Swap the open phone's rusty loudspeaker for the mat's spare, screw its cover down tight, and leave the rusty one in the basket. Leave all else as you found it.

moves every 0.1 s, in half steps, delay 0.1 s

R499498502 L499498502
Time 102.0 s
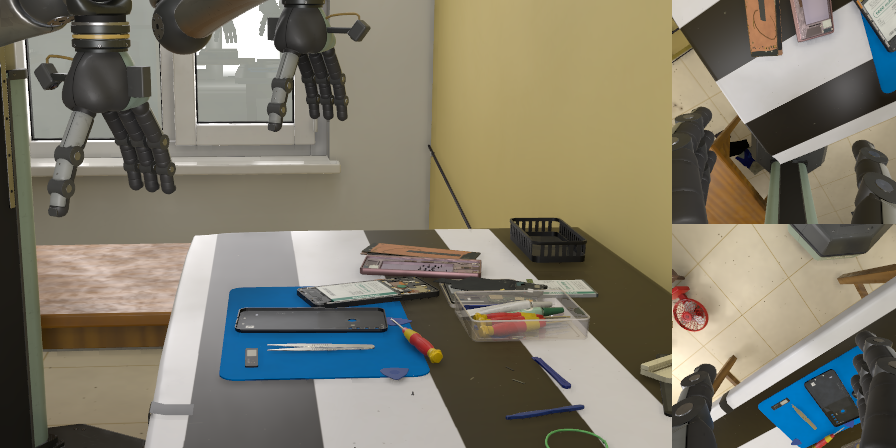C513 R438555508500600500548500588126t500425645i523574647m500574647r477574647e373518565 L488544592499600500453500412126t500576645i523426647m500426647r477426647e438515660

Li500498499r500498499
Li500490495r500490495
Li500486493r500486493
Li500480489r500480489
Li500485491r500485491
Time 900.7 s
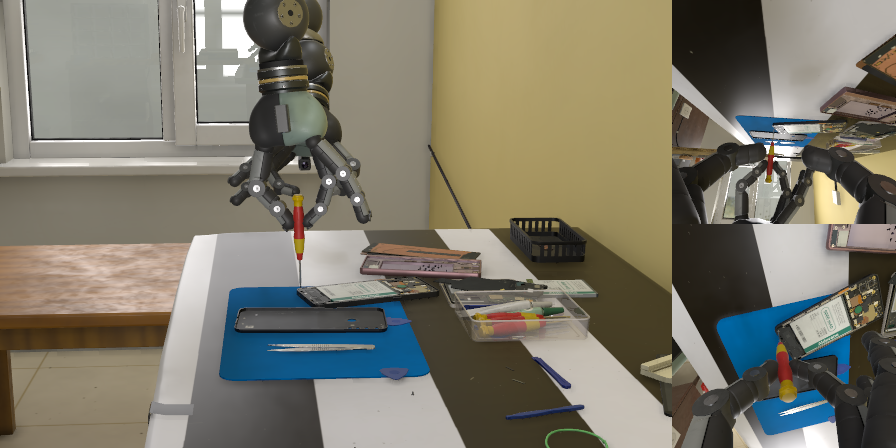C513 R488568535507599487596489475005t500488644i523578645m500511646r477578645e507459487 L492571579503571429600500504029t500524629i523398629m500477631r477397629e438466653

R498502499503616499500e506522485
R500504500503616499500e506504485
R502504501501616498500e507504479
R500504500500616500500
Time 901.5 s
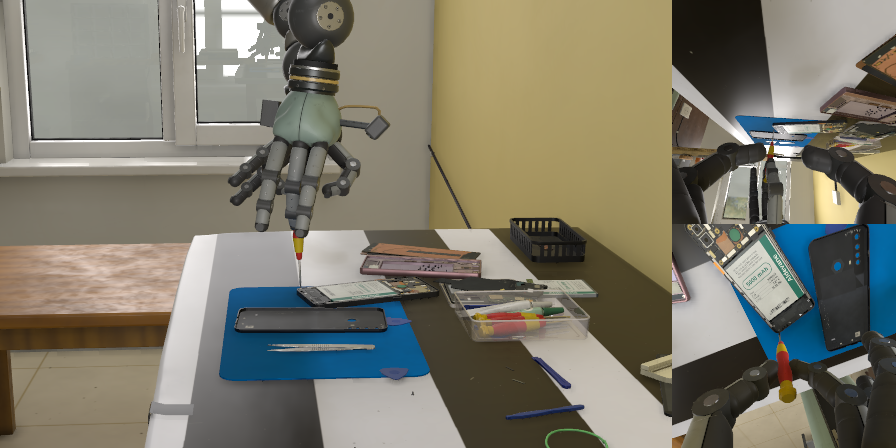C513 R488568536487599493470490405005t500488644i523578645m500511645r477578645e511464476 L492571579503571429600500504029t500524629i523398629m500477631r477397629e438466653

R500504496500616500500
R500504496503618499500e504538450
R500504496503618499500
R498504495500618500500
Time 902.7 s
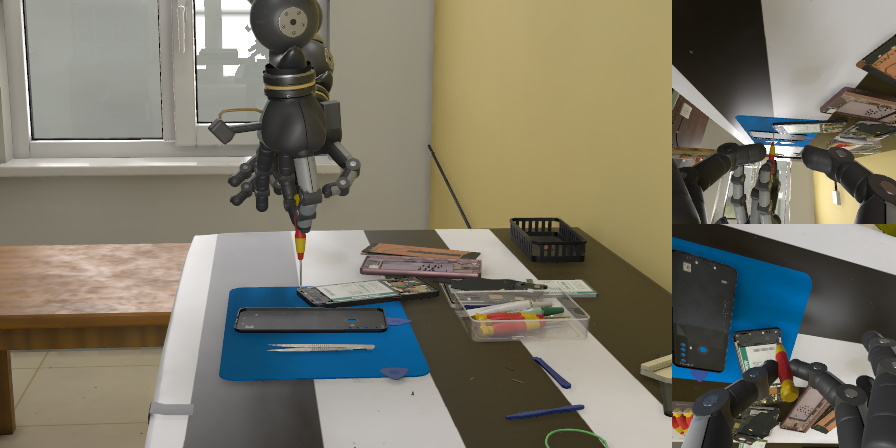C513 R489568535507599513473489596005t500488644i523578645m500511646r477578645e511482461 L492571579503571429600500504029t500524629i523398629m500477631r477397629e438466653

R499500497500578500500e503452545
R499494497501536498500e502464525
R499492497500480500500e507450509
R499490497500424500500e510442491
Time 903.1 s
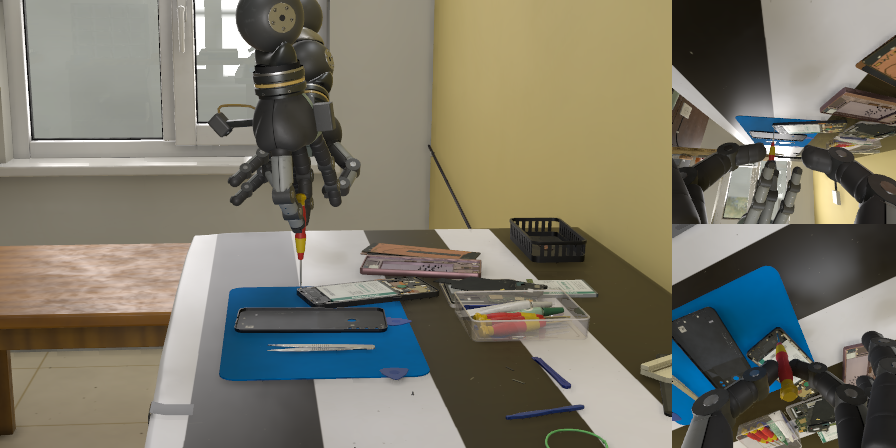C513 R489567535513599507527490596006t500488644i523578645m500511646r477578645e511473469 L492571579503571429600500504029t500524629i523398629m500477631r477397629e438466653

R499492497499398502500e509456478
R501496498499396502500e510480467
R503498499499398502500
R500498500500390500500
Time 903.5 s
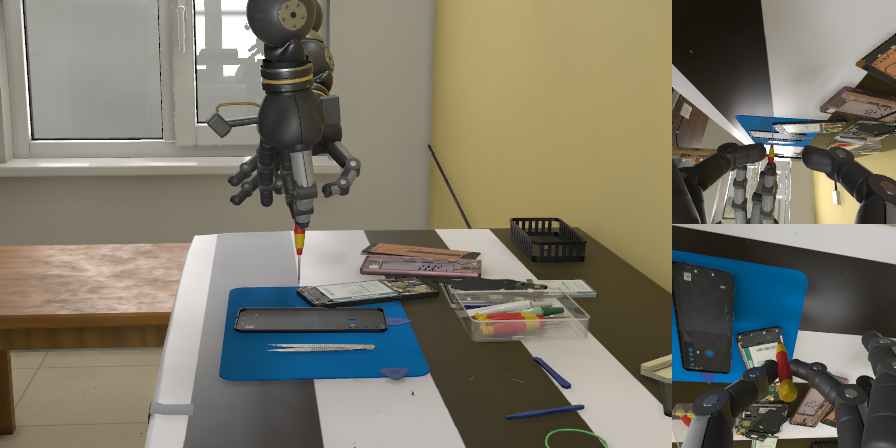C513 R489566535505599514455490589006t500488644i523578645m500511646r477578645e514463464 L492571578503571429600500504029t500524629i523398629m500477631r477397629e438466653

R499498502500386500500
R497500501499386502500e500466515
R499498502499386502500
R500498500500384500500
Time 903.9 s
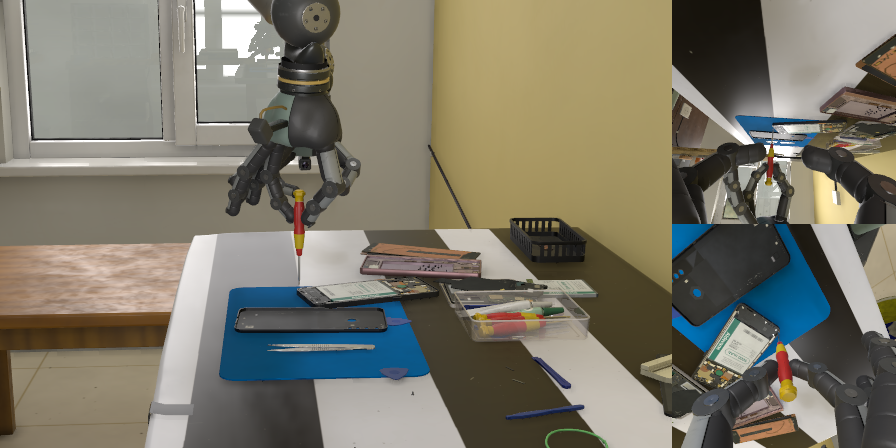C513 R489566536494599513407490535006t500488644i523578645m500511646r477578645e514458465 L492571579503571429600500504029t500524629i523398629m500477631r477397629e438466653

R500498500500384500500e487464546
R498498499499386502500
R496498498499386502500e485474550
R496498500500386500500e486502544
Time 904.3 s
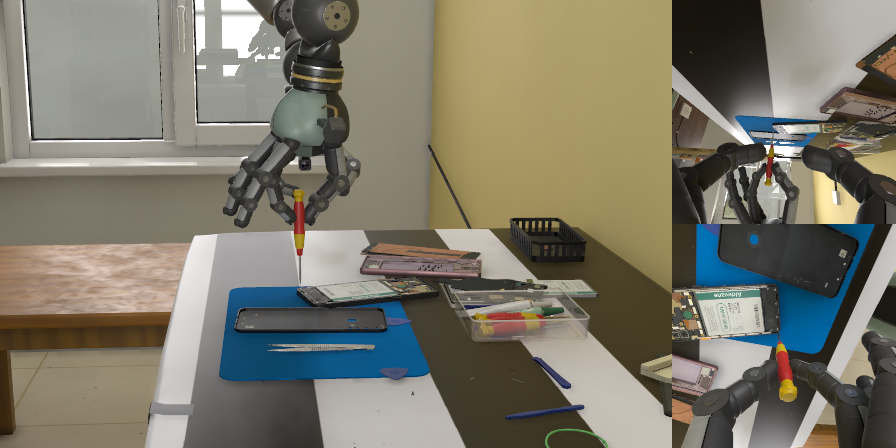C513 R489566536486599504413489451006t500488644i523578645m500511646r477578645e511450474 L492571579503571429600500504029t500524629i523398629m500477631r477397629e437467653

R496498498500384500500e490520533
R494500498499386502500e488522534
R496498498500386500500e488516532
R496498498500386500500e487518529
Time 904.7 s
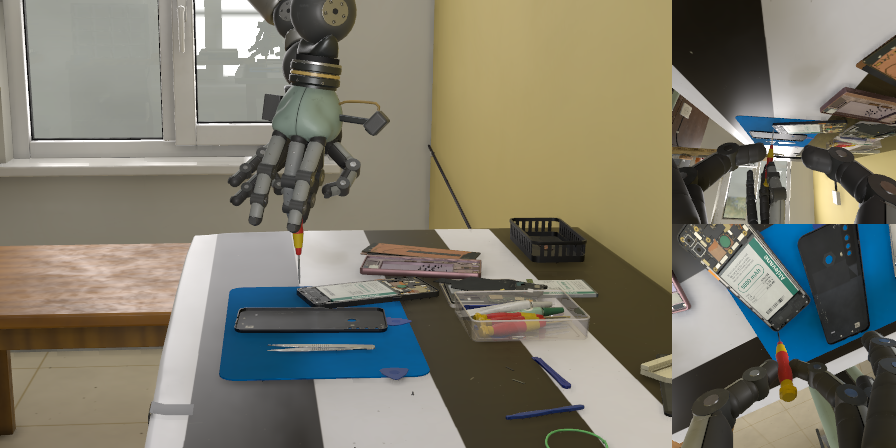C513 R488566536488599491491489401006t500488644i523578645m500511646r477578645e508453483 L492571579503571429600500504029t500524629i523398629m500477631r477397629e438466653

R497498497500384500500e487502529
R497498497500384500500e486500527
R497498497498386499500e491492522
R497500497497386501500e494496515
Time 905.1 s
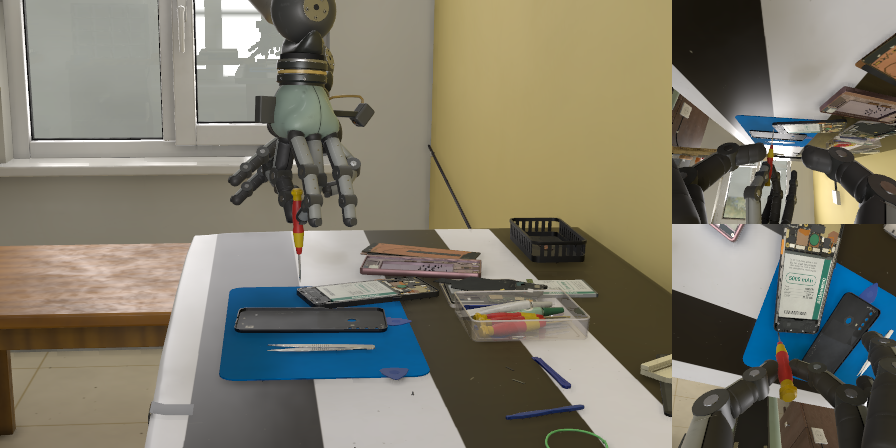C513 R488566536498599486562490422006t500488644i523578645m500511646r477578645e506453487 L492571579503571429600500504029t500524629i523398629m500477631r477397629e438465653

R500498496499384502500e499498502
R498498495499384502500e503510493
R498498495500402500500
R497498497500448500500
